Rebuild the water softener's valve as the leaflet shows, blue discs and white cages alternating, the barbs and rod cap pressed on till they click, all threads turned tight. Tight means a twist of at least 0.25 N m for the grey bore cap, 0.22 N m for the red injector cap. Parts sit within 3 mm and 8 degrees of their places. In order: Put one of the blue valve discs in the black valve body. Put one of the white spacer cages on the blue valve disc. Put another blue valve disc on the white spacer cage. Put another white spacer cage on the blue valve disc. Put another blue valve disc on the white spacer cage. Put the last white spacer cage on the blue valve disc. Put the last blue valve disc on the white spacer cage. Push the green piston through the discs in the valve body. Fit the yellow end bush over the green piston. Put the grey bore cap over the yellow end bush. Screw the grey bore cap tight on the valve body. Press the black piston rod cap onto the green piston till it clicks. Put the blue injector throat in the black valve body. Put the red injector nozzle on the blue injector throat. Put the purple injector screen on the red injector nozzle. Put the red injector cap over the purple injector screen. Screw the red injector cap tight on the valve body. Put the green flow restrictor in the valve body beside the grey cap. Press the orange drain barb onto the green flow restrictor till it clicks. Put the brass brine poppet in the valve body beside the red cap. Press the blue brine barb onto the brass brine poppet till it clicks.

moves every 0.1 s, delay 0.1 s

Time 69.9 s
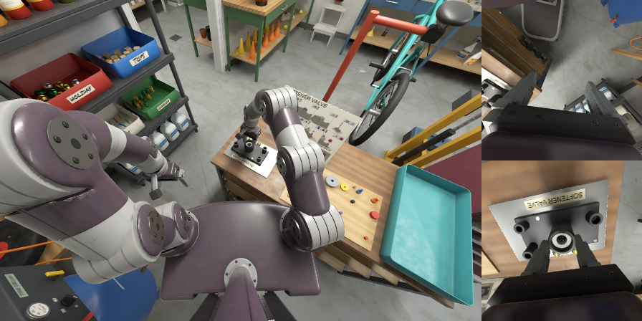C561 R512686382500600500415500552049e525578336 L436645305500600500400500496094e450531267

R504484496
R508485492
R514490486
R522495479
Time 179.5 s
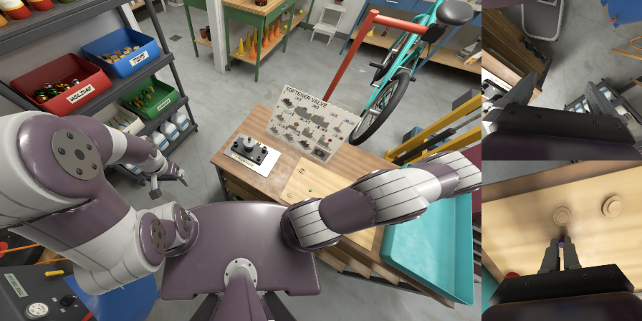C561 R625707292500600500415500553013e612582288 L435645305500600501400500496094e450532266

R499499500500500500497
R499499500500500500506
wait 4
R498494501
R496487503
R490483509
R482481516
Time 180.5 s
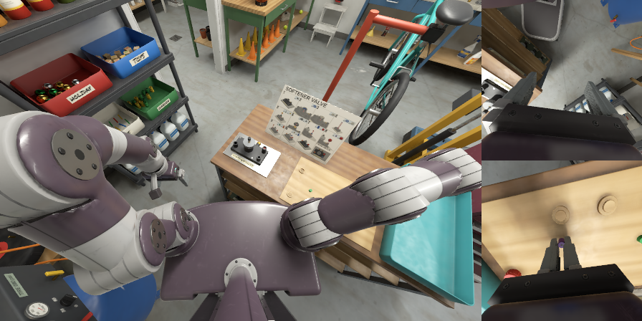C561 R623703294500600500415500553013e609577289 L435645305500600501400500496094e450532266

R471482525
R463483533
R459483538
R458482540
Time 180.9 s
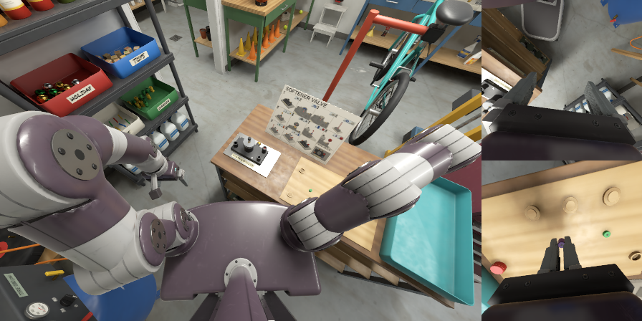C561 R608696306500600500415500553013e600570301 L435645305500600501400500496094e450532265

R458481541
R458481542e456483528
R459481542e454485522
R459481542e454487518
